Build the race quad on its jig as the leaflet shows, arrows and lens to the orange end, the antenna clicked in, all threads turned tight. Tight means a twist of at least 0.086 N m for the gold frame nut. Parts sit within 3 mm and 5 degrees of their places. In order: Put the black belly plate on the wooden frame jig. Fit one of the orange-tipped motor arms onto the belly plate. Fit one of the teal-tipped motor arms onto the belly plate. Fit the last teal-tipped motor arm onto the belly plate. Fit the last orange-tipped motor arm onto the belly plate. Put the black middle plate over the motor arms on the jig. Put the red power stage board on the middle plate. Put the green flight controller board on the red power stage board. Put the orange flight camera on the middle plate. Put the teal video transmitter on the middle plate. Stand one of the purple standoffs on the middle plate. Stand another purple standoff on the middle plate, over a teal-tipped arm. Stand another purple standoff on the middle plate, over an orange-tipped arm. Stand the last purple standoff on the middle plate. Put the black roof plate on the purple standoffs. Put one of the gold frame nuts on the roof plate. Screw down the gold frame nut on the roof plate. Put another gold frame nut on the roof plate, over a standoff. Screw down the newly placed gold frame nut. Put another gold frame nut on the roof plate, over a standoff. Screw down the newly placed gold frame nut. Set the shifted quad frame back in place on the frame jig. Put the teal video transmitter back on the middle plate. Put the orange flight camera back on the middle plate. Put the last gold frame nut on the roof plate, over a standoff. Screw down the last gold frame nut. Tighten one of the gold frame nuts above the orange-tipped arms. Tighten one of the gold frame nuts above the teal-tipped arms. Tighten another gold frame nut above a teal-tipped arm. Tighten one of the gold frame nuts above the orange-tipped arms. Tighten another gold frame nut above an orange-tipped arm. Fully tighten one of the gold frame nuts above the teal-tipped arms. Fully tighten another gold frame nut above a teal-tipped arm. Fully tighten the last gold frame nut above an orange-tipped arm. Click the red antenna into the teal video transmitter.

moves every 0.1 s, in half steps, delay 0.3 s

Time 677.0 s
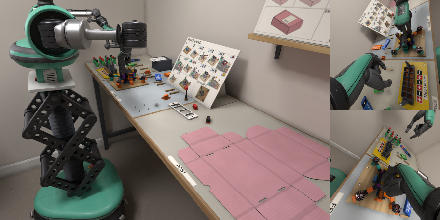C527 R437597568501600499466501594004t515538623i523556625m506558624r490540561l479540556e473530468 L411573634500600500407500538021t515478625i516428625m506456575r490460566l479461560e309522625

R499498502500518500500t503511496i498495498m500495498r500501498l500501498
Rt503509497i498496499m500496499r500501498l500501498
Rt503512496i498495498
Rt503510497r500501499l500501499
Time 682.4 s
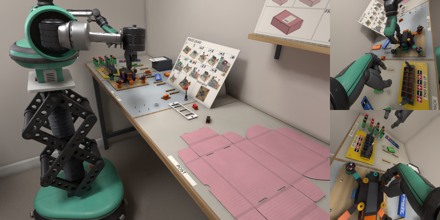C527 R443597589500600500493500600006t515537623i524559625m506557625r490540559l479540554e470536484 L410573634500600500407500538021t515478625i516428625m506456575r490460566l479461560e309522625

Rt503511496m500495498r499501499l500501499
Rt503513496i498494498
hold
Rt501506498i499497499m500498499
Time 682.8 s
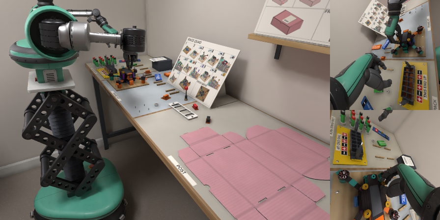C527 R443597589500600501515499599006t514536624i524558625m506557624r491541557l479541552e470537485 L410573634500600500407500538021t515478625i516428625m506456575r490460566l479461560e309522625

R502496501t500499500i501500500m500501500r501499500
Rt500499500i500501500
Rt500499500i500502500m500502500
Rt500499500i500502500m500503500
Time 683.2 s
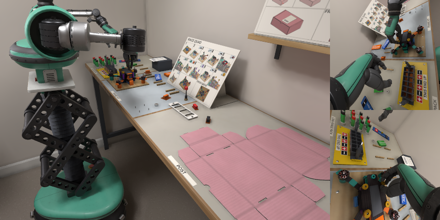C527 R443597589500600501514499599007t515536624i524559625m506557625r490542556l478541551e470537485 L410573634500600500407500538021t515478625i516428625m506456575r490460566l479461560e309522625

Rt500497500i500504500m500504500
Rt500495500i500504500m500505500r500499502l500500503
Rm500504500r499500505l500499503
Ri499501500r499499505l500498506
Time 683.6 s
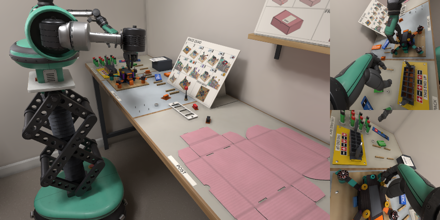C527 R444596589500600501514499599012t514533624i524561625m506560625r491541557l478541551e470537485 L411573634500600500407500538021t515478625i516428625m506456575r490460566l479461560e309522625

hold
Rm500501500r500500502l501499504
R498500499498488499500r500500502
R498498499498468499500r500500502
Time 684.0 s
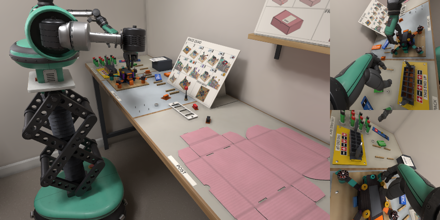C527 R444596589500600501514499599021t514529624i524565625m506564625r490540562l478540556e470537485 L411573634500600500407500538021t515478625i516428625m506456575r490460566l479461560e309522625

R500498500500446500500r500500502l500500501
R502498501500430500500t501500500r500500502
R502500501500420500500
R500500500500416500500
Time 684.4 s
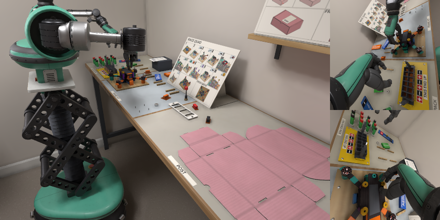C527 R443596589501600500498500600021t514529624i523565625m506565625r490540564l479539559e470536485 L411573634500600500407500538021t515478625i516428625m506456575r490460566l479461560e309522625

R499498502502424501500i500501500
R497498501502440501500
R498500499500460500500
R498500499500482500500
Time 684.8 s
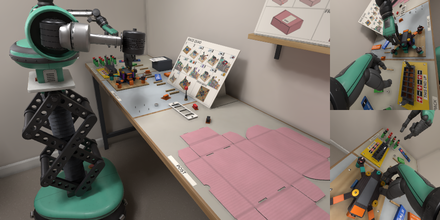C527 R444596589501600500444501583021t515529624i523565625m506565625r490540566l479539559e469540487 L411573634500600500407500538021t515478625i516428625m506456575r490460566l479461560e309522625

R500500500
hold
hold
hold
